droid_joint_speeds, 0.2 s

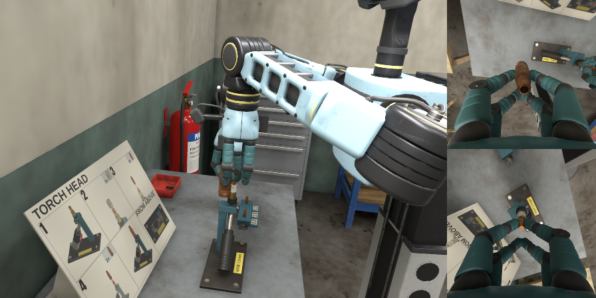R joints 106 10 -102 95 106 -79 -62, 404 43 232, 0 0 -100, -82 57 0, 3, tips 19 -9 129, 19 10 129, -19 5 130, -19 -4 131. L joints 106 63 -85 118 -75 103 -33, 401 237 325, 1 0 -100, 0 -100 0, 16, tips 18 18 130, 19 -15 130, -19 -5 130, -19 5 130. Torso joints 741. Base. Camera 435 858 602, -1 -94 -34, -100 -1 7

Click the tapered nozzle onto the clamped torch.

[0.13, 0.06, -0.16, 0.02, 0.13, 0.13, 1.86, 1.00, 0.000, 0.000, 0.000, 0.000, 0.000, 0.000, 0.000, 0.000, 0.000, 0.000, 0.000, 0.000, 0.00, 0.01, 0.00, 0.01, 0.00, -0.01, 0.00, 0.99, 0.000, 0.000, 0.000, 0.000, 0.000, 0.000, 0.000, 0.000, 0.000, 0.000, 0.000, 0.000, 0.003, 0.000, 0.000, 0.00]
